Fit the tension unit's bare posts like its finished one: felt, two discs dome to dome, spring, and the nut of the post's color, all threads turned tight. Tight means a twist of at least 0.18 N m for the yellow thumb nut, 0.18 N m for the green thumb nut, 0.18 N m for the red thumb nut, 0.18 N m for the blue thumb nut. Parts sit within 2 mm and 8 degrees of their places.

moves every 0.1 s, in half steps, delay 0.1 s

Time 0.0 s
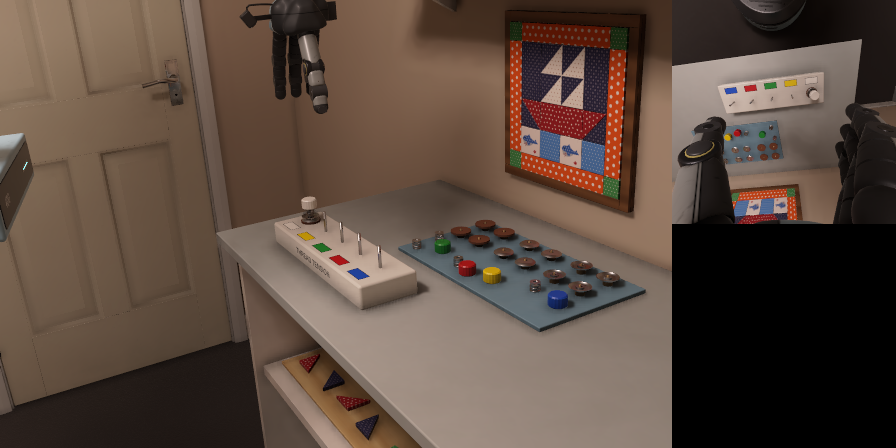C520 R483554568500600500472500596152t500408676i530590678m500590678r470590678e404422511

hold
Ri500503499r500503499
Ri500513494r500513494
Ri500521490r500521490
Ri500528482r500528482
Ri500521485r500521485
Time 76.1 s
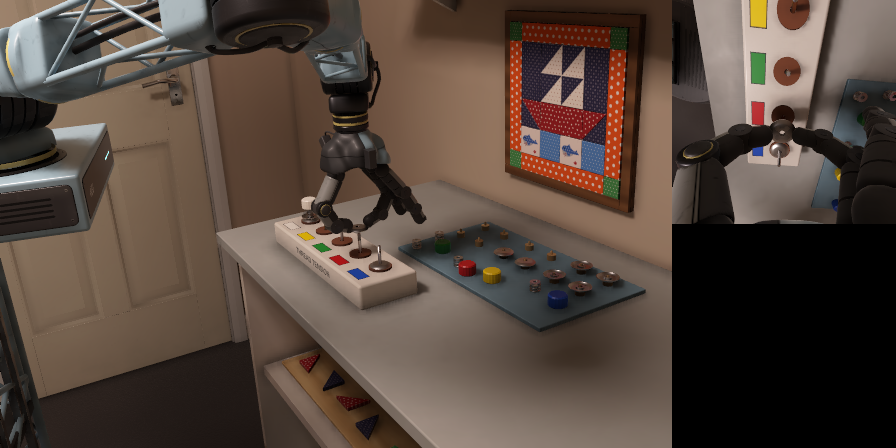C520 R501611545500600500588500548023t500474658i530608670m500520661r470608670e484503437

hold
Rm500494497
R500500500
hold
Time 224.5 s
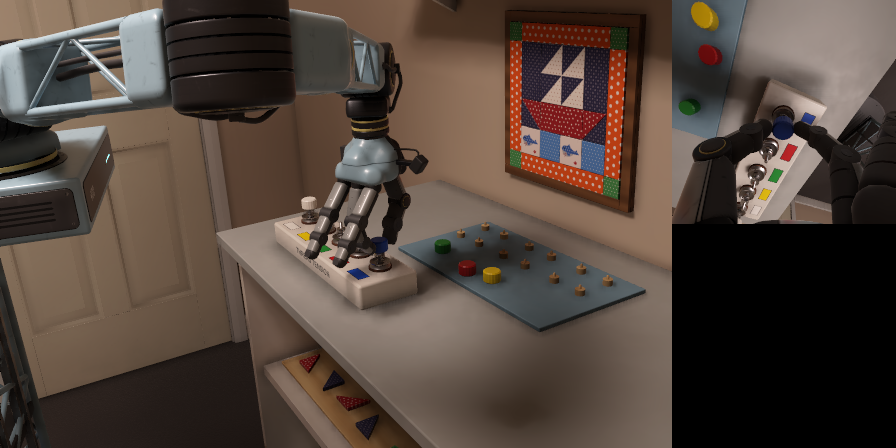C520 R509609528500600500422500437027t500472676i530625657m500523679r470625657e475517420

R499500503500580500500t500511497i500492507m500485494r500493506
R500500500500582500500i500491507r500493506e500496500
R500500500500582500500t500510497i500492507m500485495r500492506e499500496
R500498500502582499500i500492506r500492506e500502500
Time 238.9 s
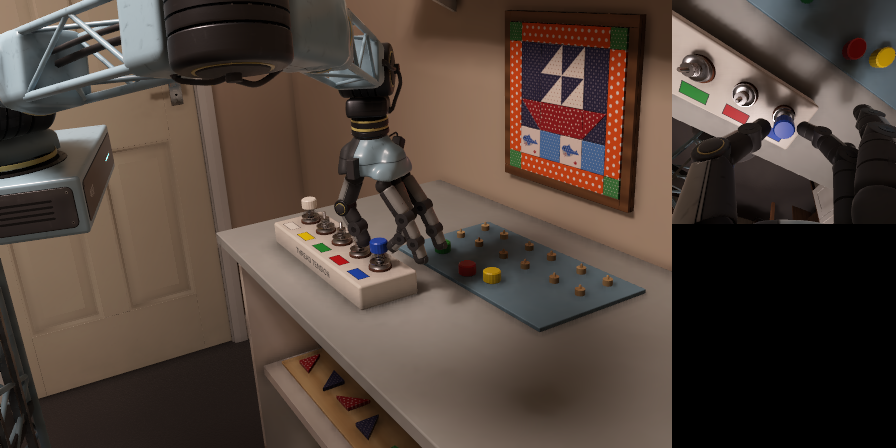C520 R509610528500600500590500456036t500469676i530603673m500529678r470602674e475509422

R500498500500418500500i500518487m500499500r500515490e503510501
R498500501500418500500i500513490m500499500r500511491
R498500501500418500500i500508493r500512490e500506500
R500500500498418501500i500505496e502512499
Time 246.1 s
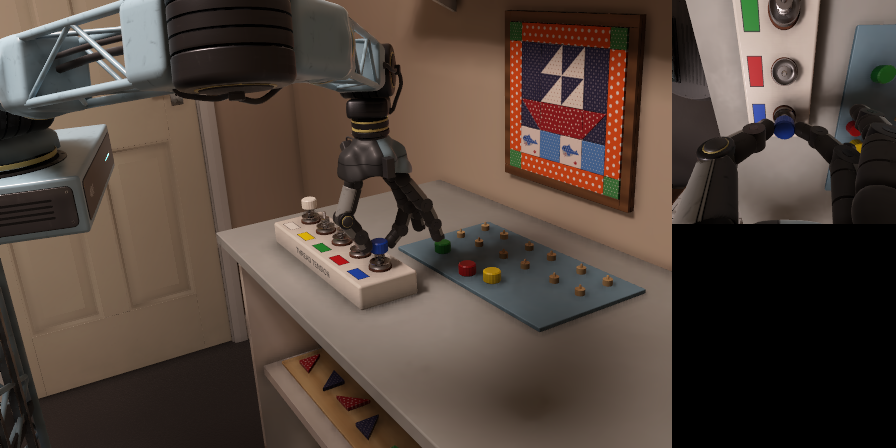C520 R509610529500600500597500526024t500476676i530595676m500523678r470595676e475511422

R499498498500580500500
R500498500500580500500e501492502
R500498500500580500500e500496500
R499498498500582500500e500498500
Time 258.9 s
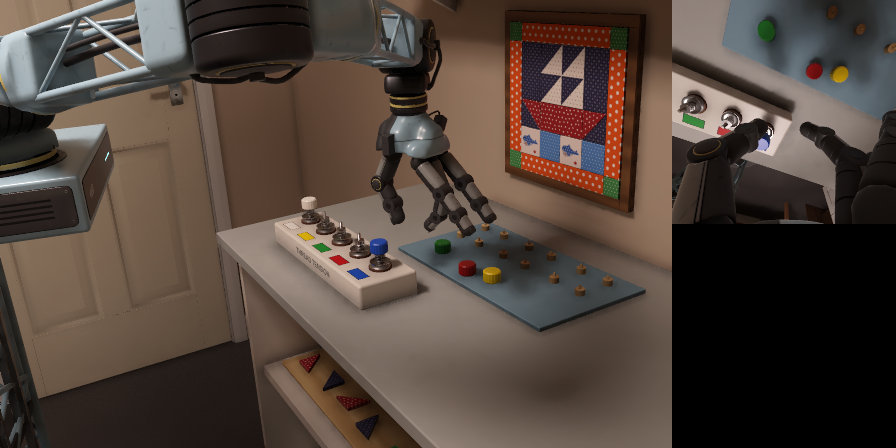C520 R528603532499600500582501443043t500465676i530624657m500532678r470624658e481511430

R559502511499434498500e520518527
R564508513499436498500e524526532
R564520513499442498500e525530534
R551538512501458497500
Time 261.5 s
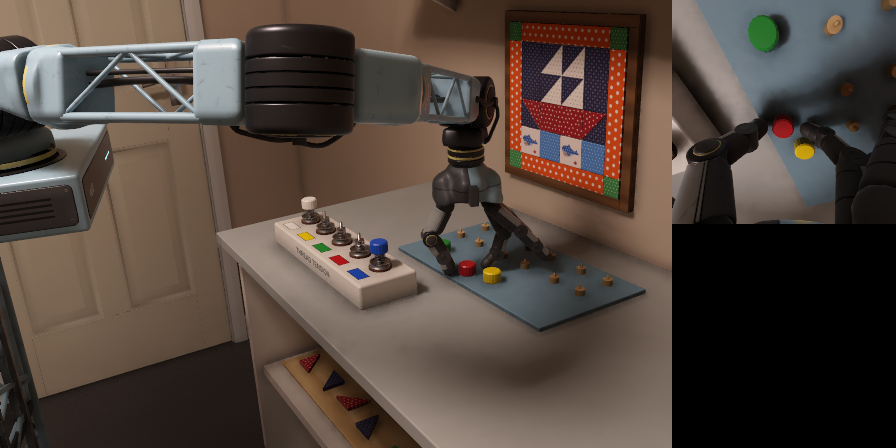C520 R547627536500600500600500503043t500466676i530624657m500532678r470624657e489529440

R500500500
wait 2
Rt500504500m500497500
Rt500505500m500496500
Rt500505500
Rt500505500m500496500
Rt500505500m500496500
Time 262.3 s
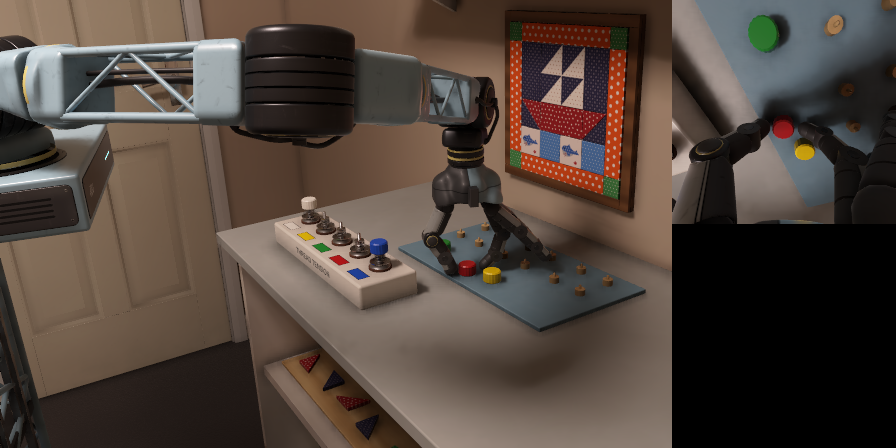C520 R547627536500600500600500503035t500470676i530624657m500529678r470624657e489529440

Rt500505500m500496500
Rt500505500m500496500
Rt500505500m500496500
Rt500501500m500501500
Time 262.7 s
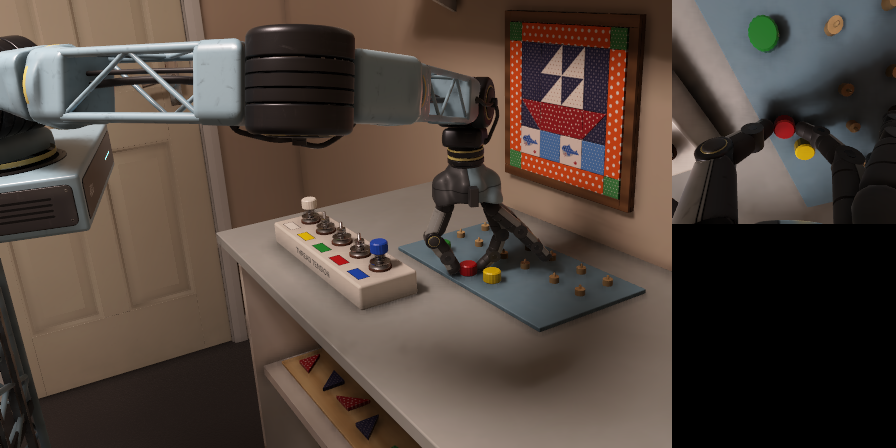C520 R547627536500600500600500503026t500475676i530624657m500525678r470624657e489529440

Rt500503499i500499501m500495499r500498501
Rt500506497i500494505m500489496r500493506
Rt500509497i500493506m500484495r500493506
R500488500i500492506m500486495r500492506
R500468500t500509497i500492506m500486495r500492506e496482495
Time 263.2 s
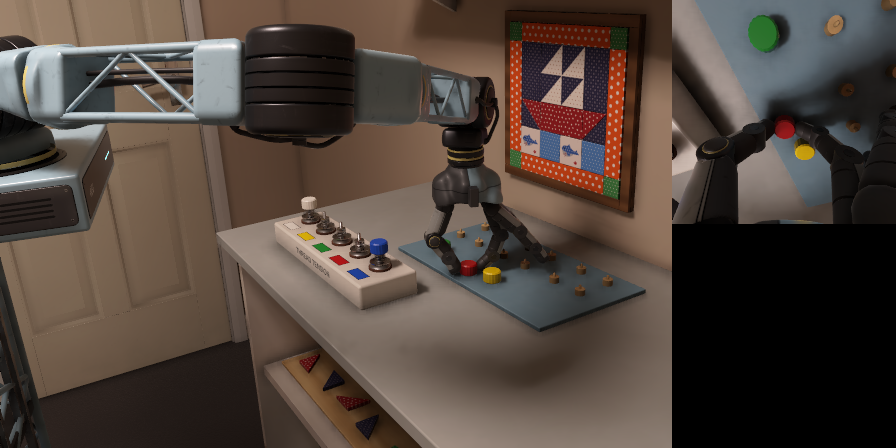C520 R547627536500600500600500503024t500476675i530619662m500524677r470619662e489529440

R500440500i500492506m500486496r500492506e496472495
R498414501i500492505r500492505e493456492
R488408502500482500500i500492505r500492505e490446491
R470428504500450500500i500492505r500492505e490460489
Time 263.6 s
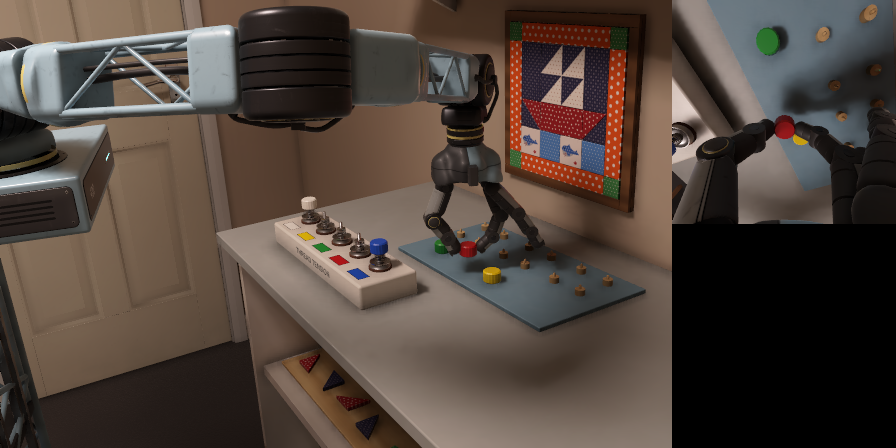C520 R547612536500600500600500504024t500476675i530609669m500523678r470609669e487520438

R460452508498426501500i500492505r500492505e492480488
R458472508498414501500i500492505m500486495r500492504e495494491
R460486508500412500500i500494503r500493504e495500491
R463492505501412502500e495502491
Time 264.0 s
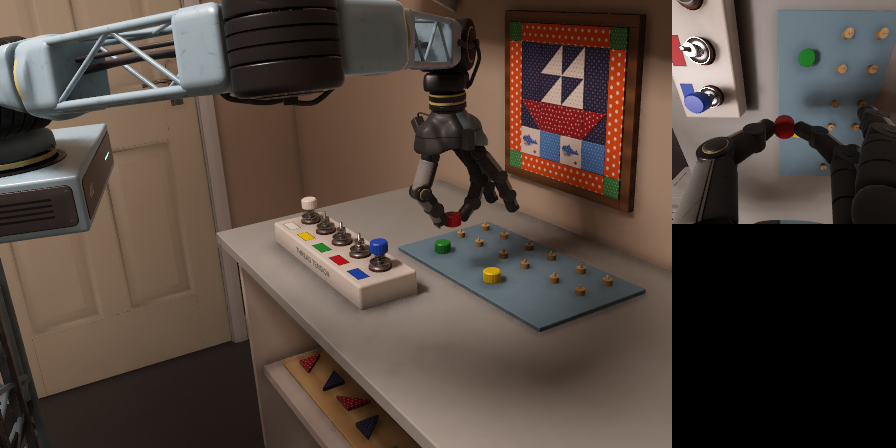C520 R539603537501600500583499556024t500476675i530600674m500523678r470600674e486517436

R468494505499412503500r500496502e495500491
R470498506498410501500i500498501e499506496
R470498506500412500500e499508496
R470498504500412500500e498508494
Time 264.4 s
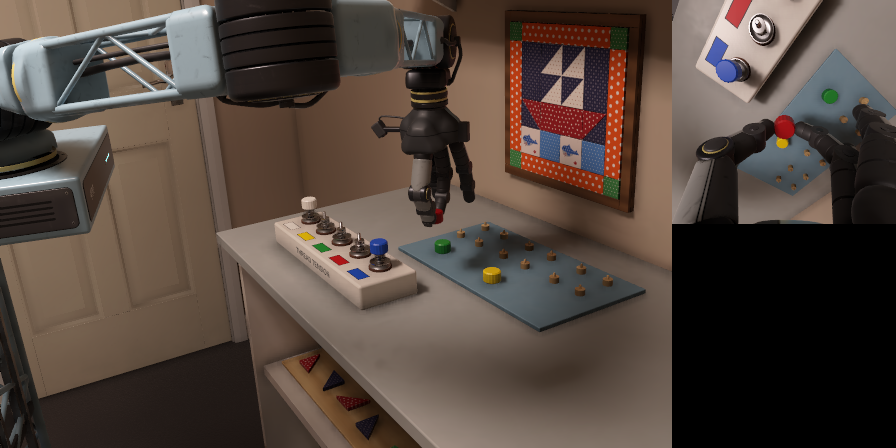C520 R532602539500600500532500595024t500476675i530597675m500523678r470595676e485518434

R472500504500412500500e499508496
R472500506500412500500e499506498
R474500505500414500500e497502497
R474498505498414501500e499506498
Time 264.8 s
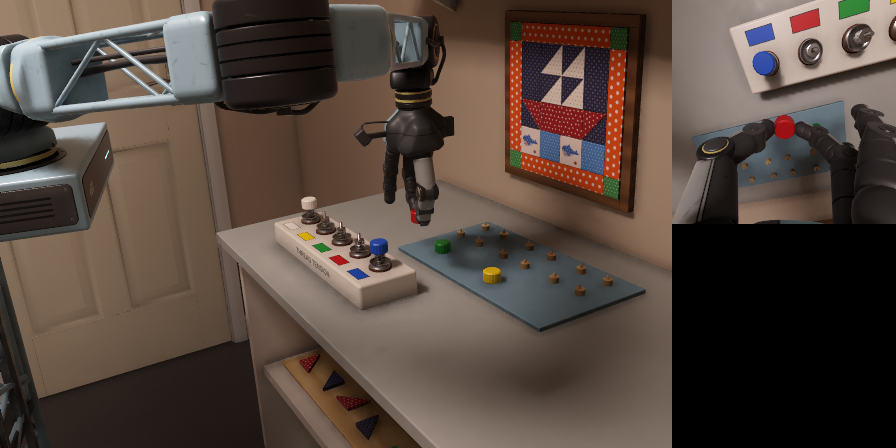C520 R526602540500600500468500595024t500476675i530596676m500523678r470595676e484519433

R472498506498414501500e499506496
R472498506501412502500e499506498
R473500503501412502500e499508496
R474498505500412500500e499506498
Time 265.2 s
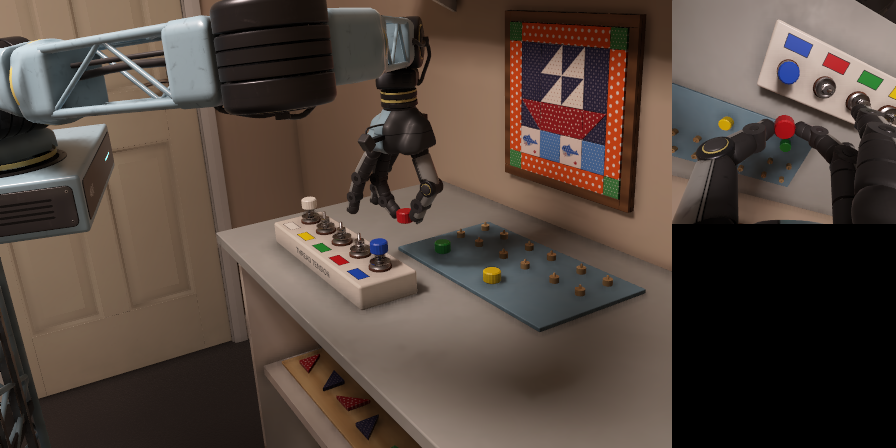C520 R520602541500600500418500557024t500476675i530596676m500523678r470595676e484521432

R472500506500412500500e500504500
R470500506500412500500e497502497
R470498504500412500500e497500497
R468498505500412500500e499508496
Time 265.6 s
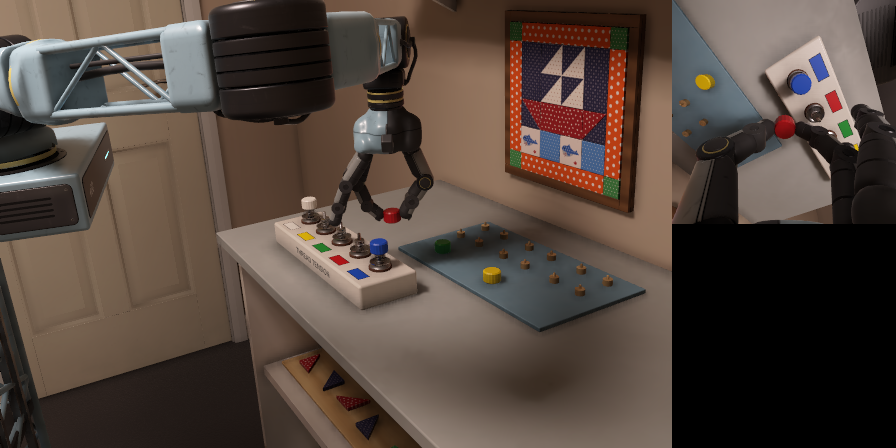C520 R515602542500600500400500496024t500476675i530596676m500523678r470595676e483521431

R467498508500412500500e499504498
R465504508500410500500e501504502
R460506508500414500500e501506502
R460506508500420500500e501510497
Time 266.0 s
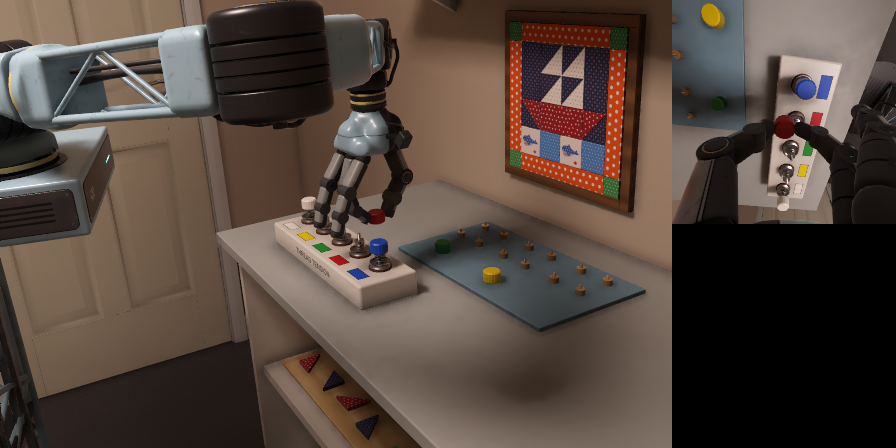C520 R507602543500600500423500436024t500476675i530596676m500523678r470595676e483522431

R466514506500438500500e501514497
R478516504501462502500e501510502
R488514502501482502500e500506500
R496508499500494500500e500508500
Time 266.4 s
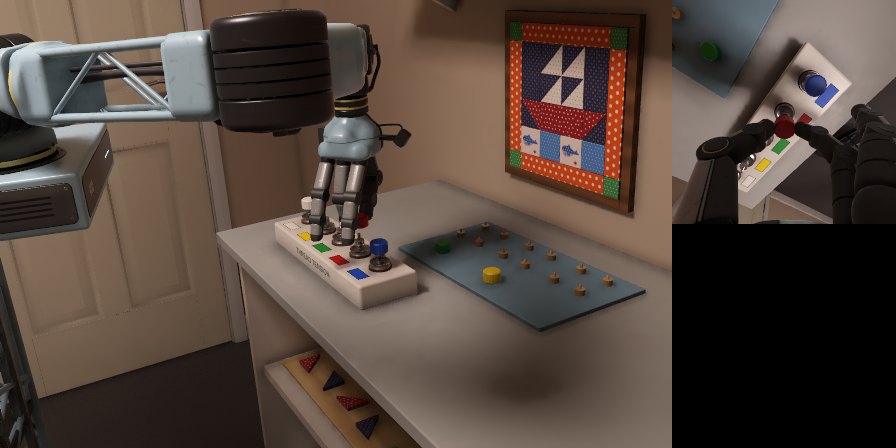C520 R501605544500600500454500411024t500476675i530596676m500523678r470595676e483524431

R500504500
hold
hold
hold
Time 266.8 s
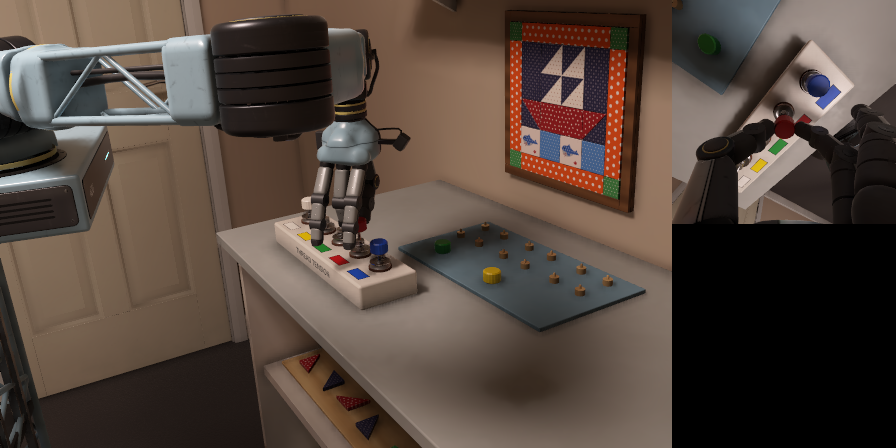C520 R501606544500600500455500411024t500476675i530596676m500523678r470595676e483525431

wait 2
R498502501500498500500
R499504503
R501506502
R500506500
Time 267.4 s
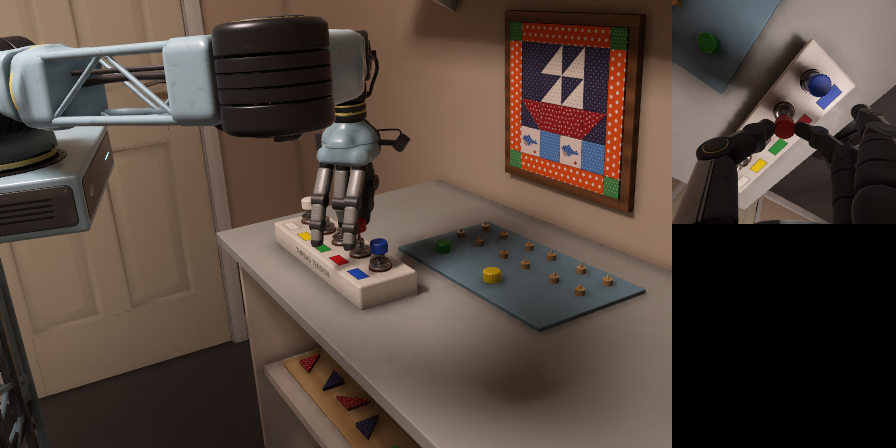C520 R501606545500600500456500410024t500476675i530596676m500523678r470595676e484525431

R500504500
R500502500
R500502500
R500502500
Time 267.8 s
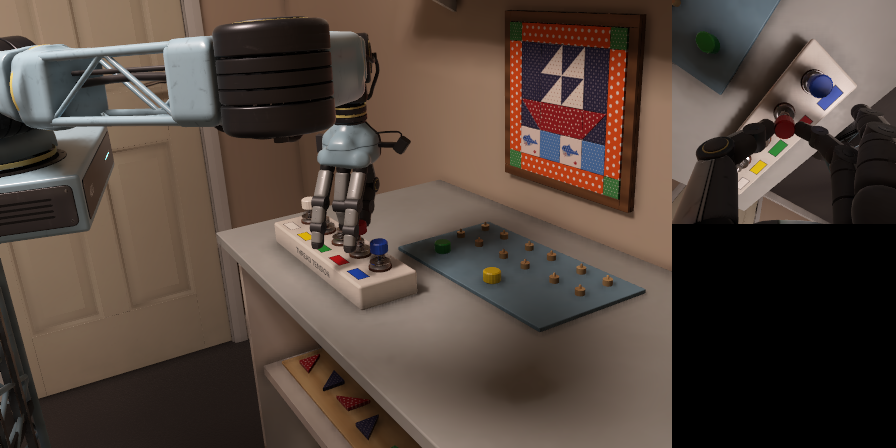C520 R501607545500600500456500410024t500476675i530596676m500523678r470595676e483526431

R500502500
R500502500
R500504500
hold
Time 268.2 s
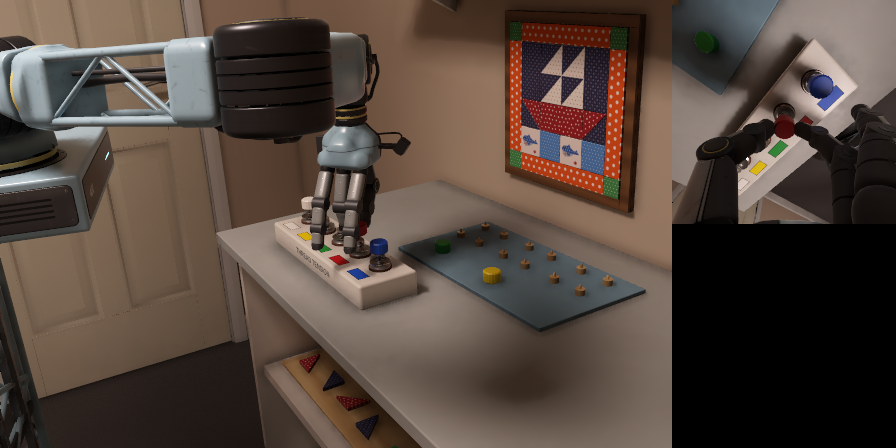C520 R501608545500600500456500410024t500476675i530596676m500523678r470595676e484526431

R500506500
R500508500
R500508500
hold
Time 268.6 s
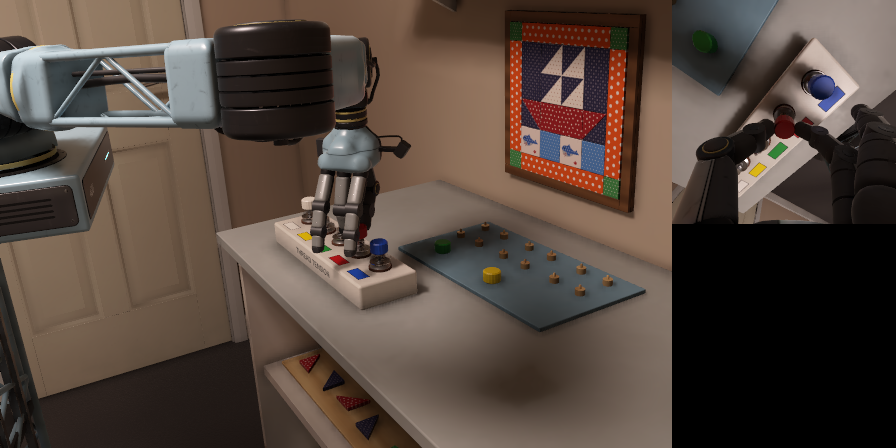C520 R501609545500600500456500410024t500476676i530596676m500523677r470595676e484527431

hold
hold
R500500500500516500500e500504500
R500500500500534500500
R500500500500556500500e501504502
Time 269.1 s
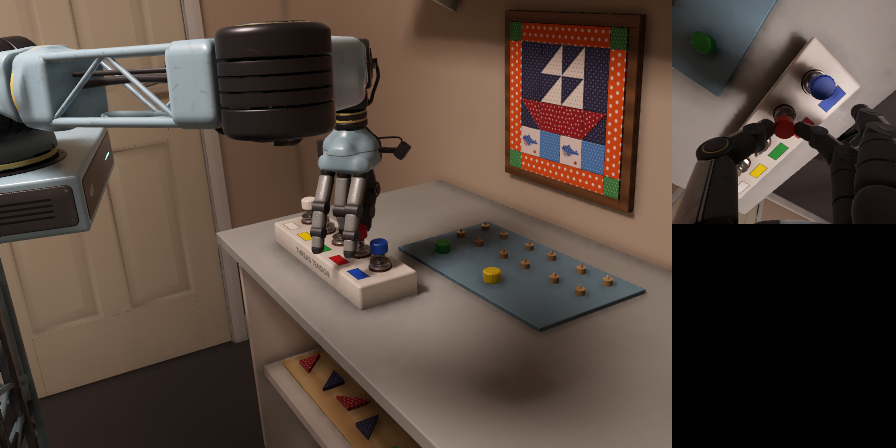C520 R501609545500600500449500414024t500476676i530596676m500523677r470595676e484527431

R500500500500572500500e501506502
R499500498500580500500e499506496
R499500498500582500500e499502496
R501500497500582500500e499502498
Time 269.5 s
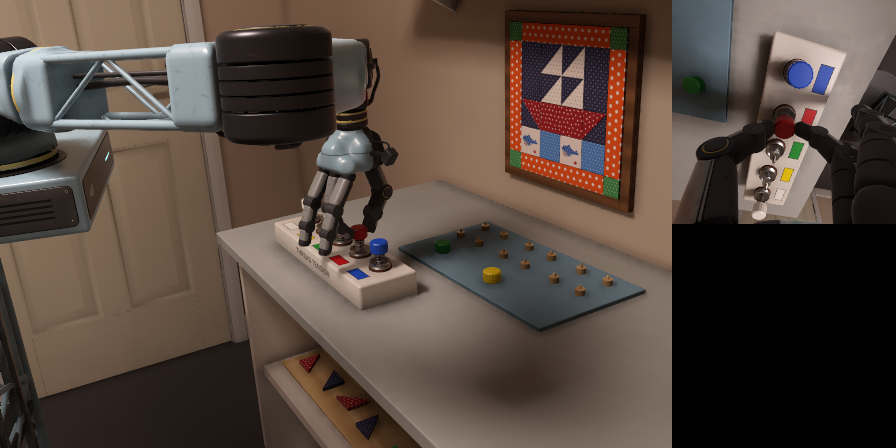C520 R501609545500600500413500451024t500476676i530596676m500523677r470595676e484528431

R501500497500582500500e497502499
R499500498500582500500e499502498
R499500498500582500500e499502496
R501500497500582500500e499502496
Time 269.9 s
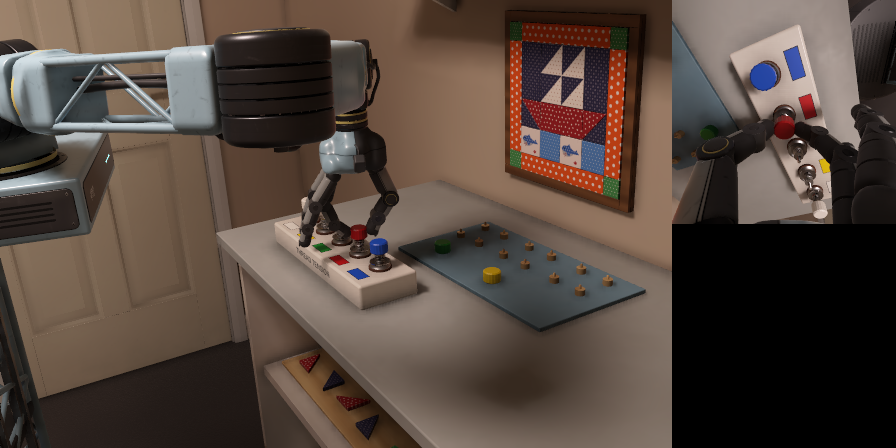C520 R501609544500600500400500509024t500476676i530596676m500523677r470595676e484528431

R499500498500582500500e499502496
R499500498500582500500e497502499
R499500496500582500500e499502498
R499498496500584500500e497504499
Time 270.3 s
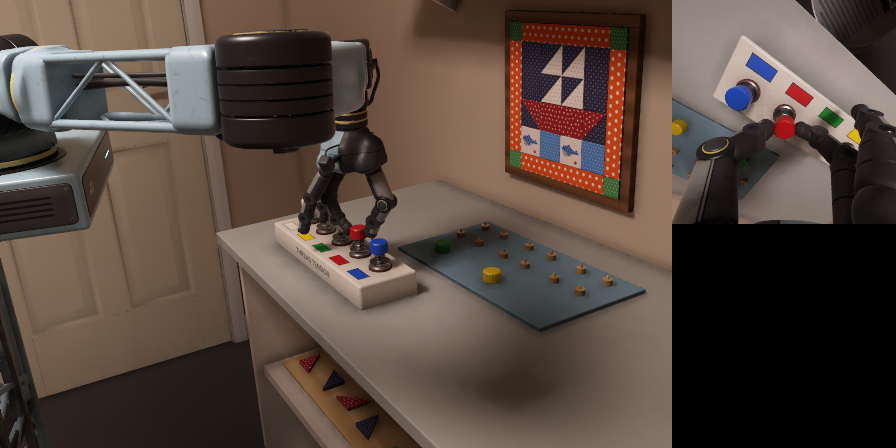C520 R501610544500600500423500564023t500476675i530596676m500523677r470595676e483529430

R499500498500582500500e499502498
R499500498500582500500e499504498
R499498498500582500500e499502498
R497498499500582500500
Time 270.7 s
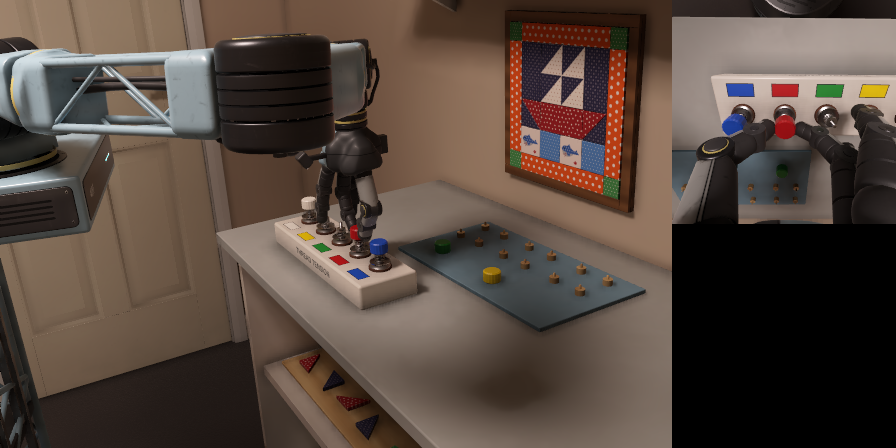C520 R501610544500600500474500597024t500477675i530596676m500524677r470595676e483530430

R497500499500582500500e500504500
R497498499500582500500e499506498
R497498499501582502500e499508496
R497500499501582502500e500506500
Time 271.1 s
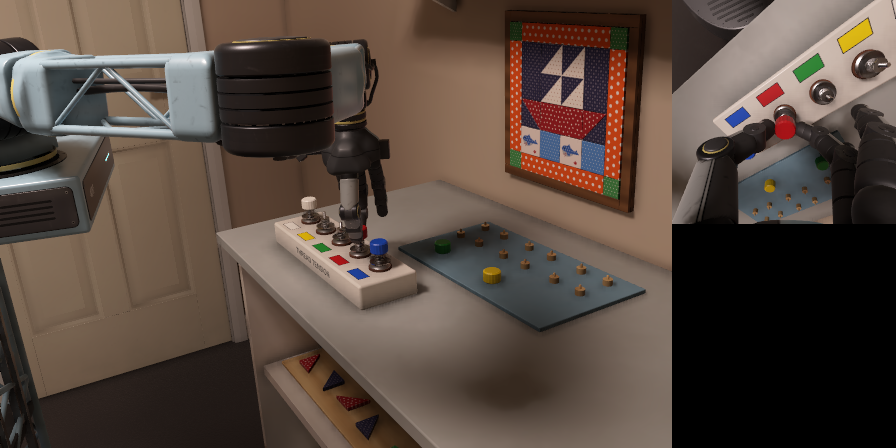C520 R501609544500600500533500594024t500477675i530596676m500524678r470595676e483531430

R497500499500582500500e500506500
R497498499500582500500
R497498499500582500500e502504499
R497498499500582500500
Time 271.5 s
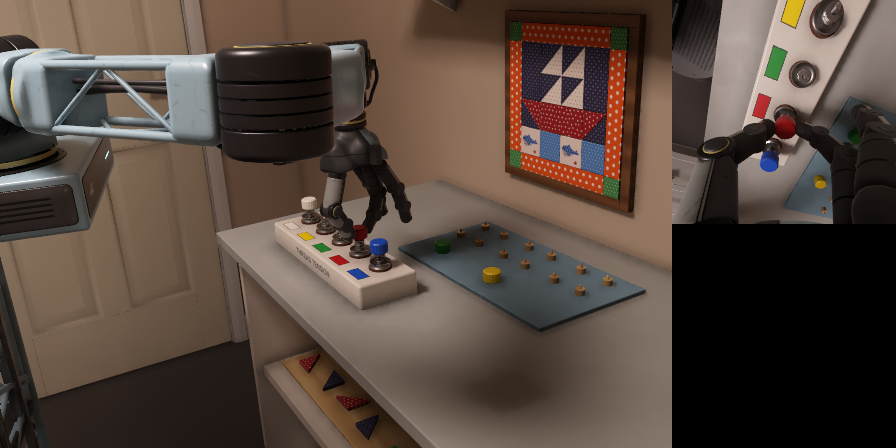C520 R501609544500600500581500558024t500477675i530596676m500524678r470595676e483531430

R497498499500582500500e502506499
R498498501500582500500
R500500500501582502500e500506500
R499498498501582502500t500507498i500499500m500484495e500506500
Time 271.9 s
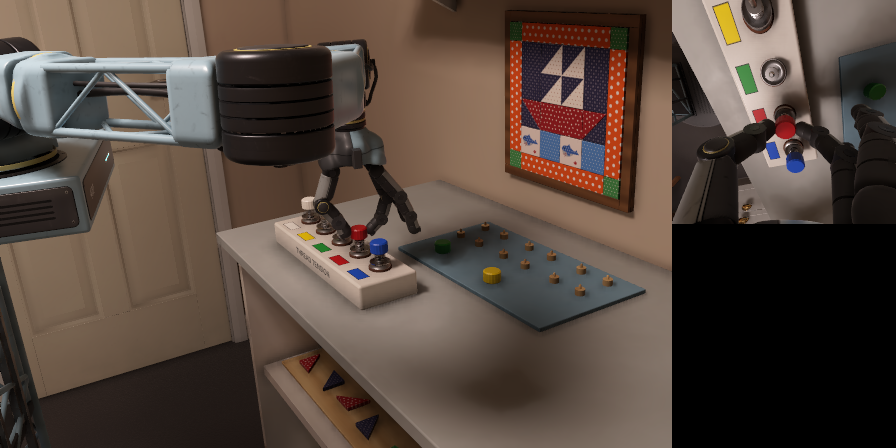C520 R500610544500600500600500502024t500477675i530596676m500524678r470595676e483532430

R497498499500582500500
R498500501500582500500
R498498501500582500500
R498498501500582500500
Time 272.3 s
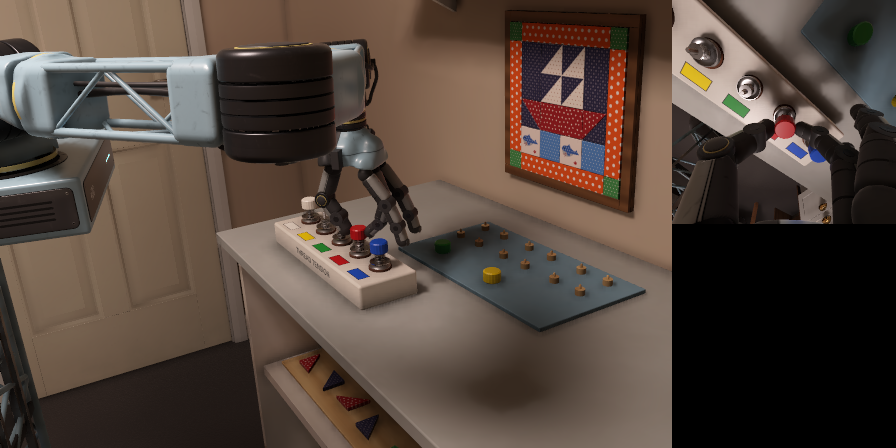C520 R501610545500600500583500445024t500477676i530595676m500524677r470595676e483530431

R498498501500582500500
R500498500501582502500
R500500500501576502500
R497500499500548500500
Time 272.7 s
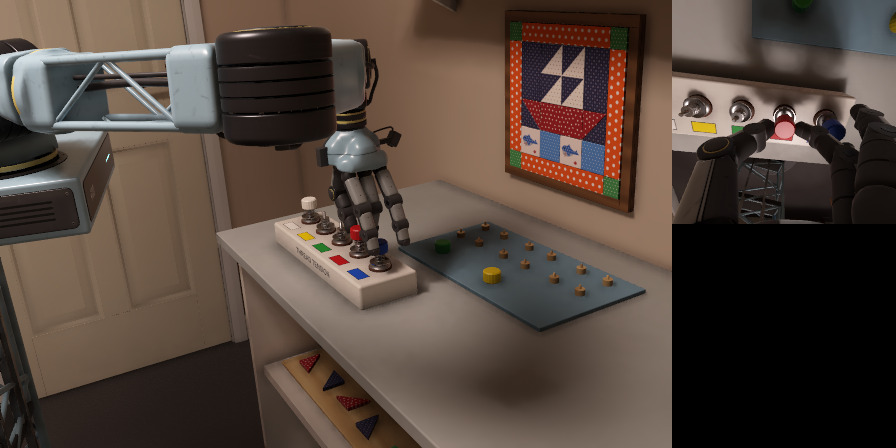C520 R501610545500600500537500407024t500476676i530595676m500523677r470595676e484527431

R497498499500518500500
hold
hold
R498500501500496500500t500507498i500499500m500489497
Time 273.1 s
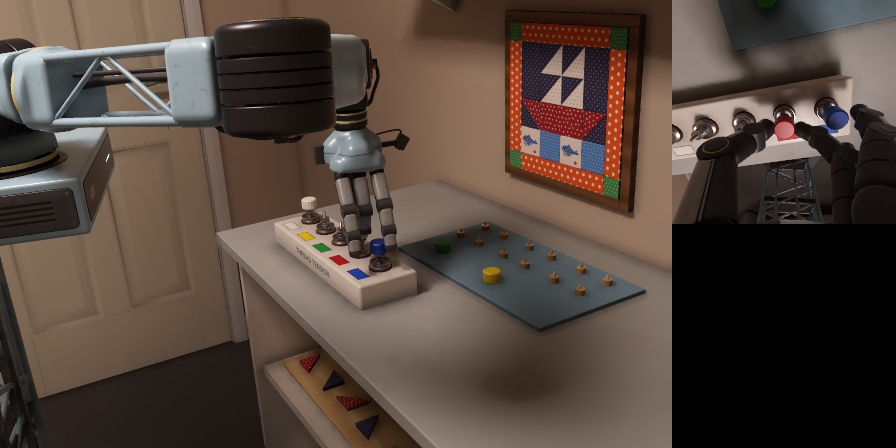C520 R501610545500600500523500403024t500476676i530595676m500523677r470595676e484526431

R499500498500490500500t500502499i500499500m500496499
R499498498500474500500t500499500i500501500m500501500
R499498498500456500500i500501500
R499500498500438500500t500499500m500501500
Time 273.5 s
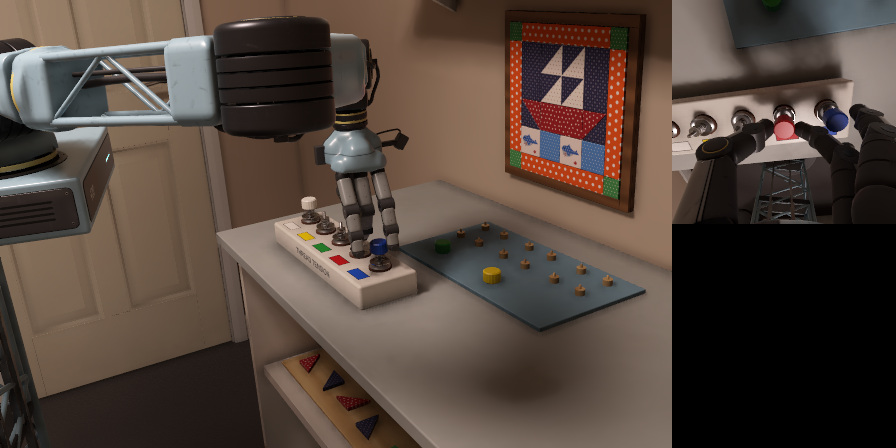C520 R501609544500600500535500406026t500474676i530595676m500524678r470595676e484525431

R500500500500424500500m500501500
R500500500500418500500t500498500m500503500
R500498500500418500500t500497500m500504500
R500498500500418500500i500503498m500503500r500504498
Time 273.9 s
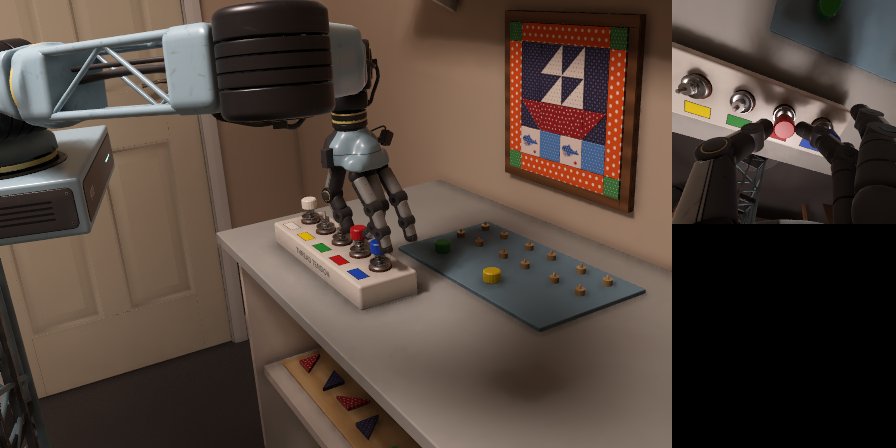C520 R501610544500600500579500439030t500473676i530596676m500526678r470595676e484521432

R500500500500418500500t500497500i500516491m500501500r500516491e500596489
R500500500500418500500i500519489r500522487e500602487
R501502497500410500500i500520488r500522486e499566492
R500500500499410498500i500515489r500515489e502514499
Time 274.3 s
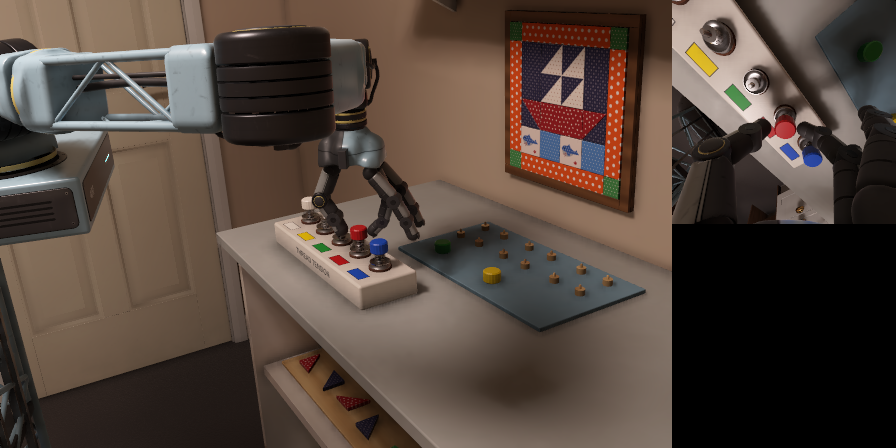C520 R501609544500600500599501484035t500470676i530607670m500528678r470607670e483530431

R498502501499416498500i500510492r500509493e500498500
R500500500500418500500i500505495r500505495e503498501
R500498500500418500500i500505496
R498498501500418500500i500503497r500501499e500494500
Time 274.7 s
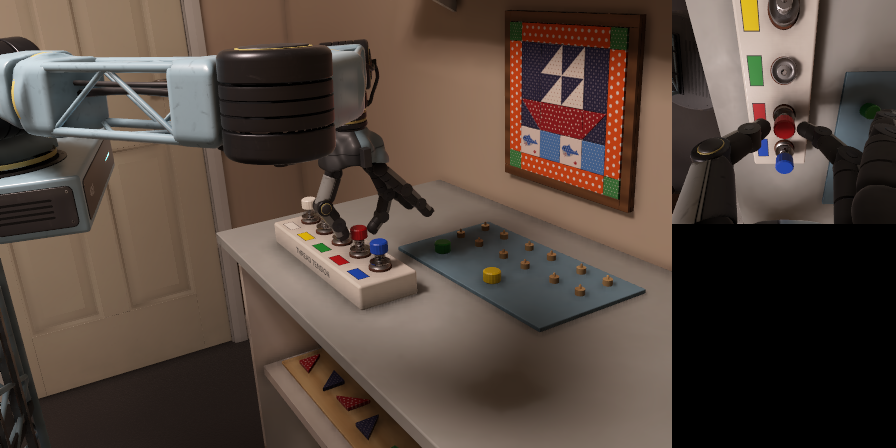C520 R501609544500600500585500553035t500469676i530619662m500528678r470623658e483531430

R500500500500418500500r500505496e500500500
R500500500500418500500i500505496r500505496e500496500
R500500500500418500500i500505496e500492500
R500500500500418500500e500496500
